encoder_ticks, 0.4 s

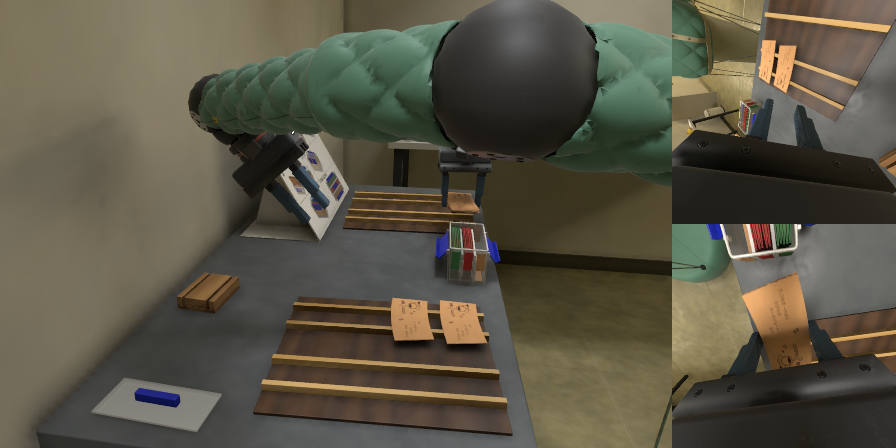R joints 115 65 -120 130 -87 78 -36, 582 -308 852, 0 0 -100, 99 14 0, 63. L joints 104 26 -109 73 138 -107 -38, 815 115 958, -65 -7 -75, 75 7 -66, 30. Torso joints 527. Base. Camera 609 868 1221, 20 -91 -35, -98 -22 0
3358,2790,680,3531,1053,2934,1639,63,3233,2346,805,2884,3613,827,1618,30,527,0,0,2048

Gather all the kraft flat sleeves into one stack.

3354,2665,719,3539,1094,2914,1760,50,3234,2346,806,2885,3613,827,1619,30,526,0,0,2048
